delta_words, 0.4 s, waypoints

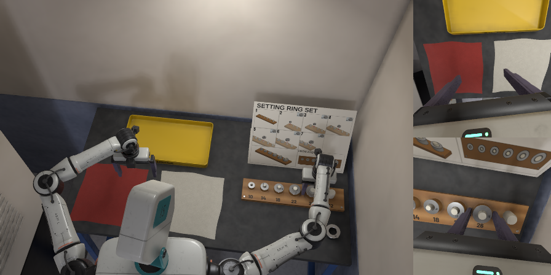R 416 1706 812, 0 100 0, 99 0 -13, 63. L -305 1569 838, 0 100 0, 100 0 -2, 128. Base. Camera 1739, -1 84 54, 100 2 0

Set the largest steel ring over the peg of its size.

R right 1 up 22 near 1 cw 1 L right 0 B500500500
